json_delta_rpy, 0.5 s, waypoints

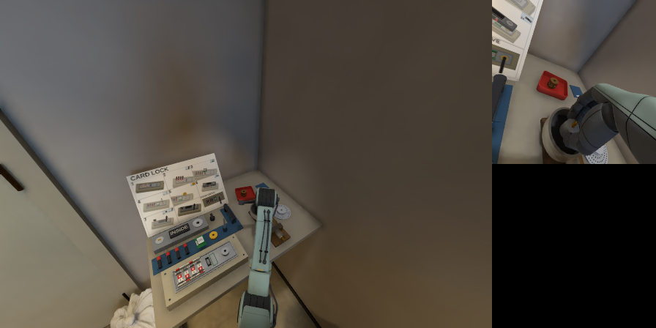R 701 -140 944, 12 -3 -99, 97 -22 12, 25, tips 19 33 149, 31 78 149, 8 77 149, -13 52 68. Base. Camera 119 -9 1591, 84 -8 -54, -10 -100 0

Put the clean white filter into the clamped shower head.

{"arm": {"position": {"x": 0.0, "y": 0.0, "z": -12.0}, "rotation": {"roll": 0.4, "pitch": -0.3, "yaw": 0.0}, "grip": 0.09, "thumb": {"thumb_x": 0.9, "thumb_y": 11.3, "thumb_z": -2.8}, "index": {"index_x": -0.9, "index_y": -5.7, "index_z": -1.6}, "middle": {"middle_x": -1.1, "middle_y": -4.5, "middle_z": -1.8}, "ring": {"ring_x": 0.0, "ring_y": -1.5, "ring_z": 0.2}}, "base": {"forward": 0.6, "left": 0.0, "turn_left": 0.0}}
